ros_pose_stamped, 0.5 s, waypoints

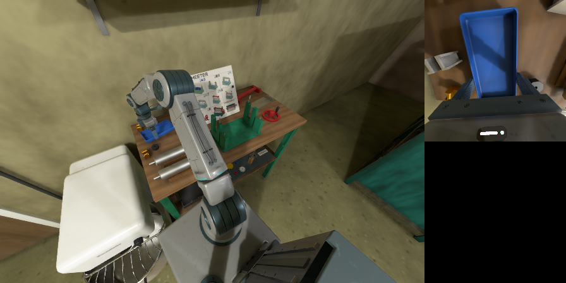R 656 18 36, 0 0 -100, -100 -4 0, 89. Base. Head -38 50. Camera -15 102 635, 51 -40 -76, -62 -78 0
pose: {position: {x: 0.6561, y: 0.0184, z: 0.0355}, orientation: {x: -0.720, y: 0.694, z: -0.002, w: 0.000}}
gripper: {position: 0.0895}
base: {forward: 0.0000, left: 0.0000, turn_left: 0.000}
head: {pan: -0.668, tilt: 0.868}

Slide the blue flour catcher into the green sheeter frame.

pose: {position: {x: 0.5670, y: -0.0074, z: 0.1269}, orientation: {x: -0.712, y: 0.702, z: -0.004, w: 0.002}}
gripper: {position: 0.0867}
